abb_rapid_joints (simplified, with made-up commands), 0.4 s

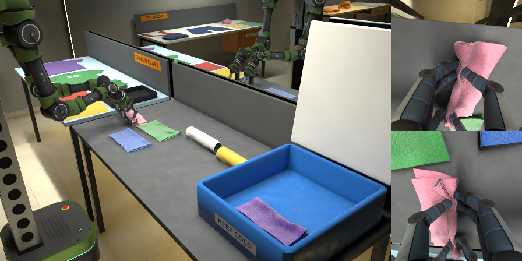R joints -18 5 92 -22 -53 -150, 573 -98 827, 14 -1 -99, -99 9 -14, 2, tips 0 -15 143, 12 4 146, -12 3 147. L joints -24 11 84 -19 -50 -154, 598 33 827, 14 0 -99, 99 -7 14, 2, tips 0 15 145, 12 -4 147, -12 -5 146. Torso joints 668. Base. Camera -229 -1895 1644, 52 74 -42, 81 -59 -4
T_ROB_R: MoveAbsJ [-18.5,4.5,91.9,-21.7,-52.9,-150.0], v10, fine, tool0;
T_ROB_R: g_MoveTo 1.7;
T_ROB_R: Set_thumb [0.0,-15.5,143.5];
T_ROB_R: Set_index [11.5,3.7,146.4];
T_ROB_R: Set_middle [-11.5,3.0,146.6];
T_ROB_L: MoveAbsJ [-23.7,11.0,83.6,-19.4,-50.1,-153.9], v10, fine, tool0;
T_ROB_L: g_MoveTo 2.4;
T_ROB_L: Set_thumb [0.0,14.8,144.8];
T_ROB_L: Set_index [11.5,-4.2,147.1];
T_ROB_L: Set_middle [-11.5,-5.2,146.3];
Set_torso [667.8];
Set_base [0.0,0.0,0.0];

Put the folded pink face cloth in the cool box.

T_ROB_R: MoveAbsJ [-17.4,6.1,97.0,-16.6,-58.4,-158.0], v100, fine, tool0;
T_ROB_R: g_MoveTo 0.2;
T_ROB_R: Set_thumb [0.0,6.6,132.7];
T_ROB_R: Set_index [11.5,-15.2,136.2];
T_ROB_R: Set_middle [-11.5,-16.3,135.5];
T_ROB_L: MoveAbsJ [-23.8,12.4,88.7,-19.2,-57.2,-154.4], v100, fine, tool0;
T_ROB_L: g_MoveTo 0.0;
T_ROB_L: Set_thumb [0.0,-10.5,132.0];
T_ROB_L: Set_index [11.5,16.8,135.9];
T_ROB_L: Set_middle [-11.5,14.0,136.0];
Set_base [-0.1,0.0,0.0];
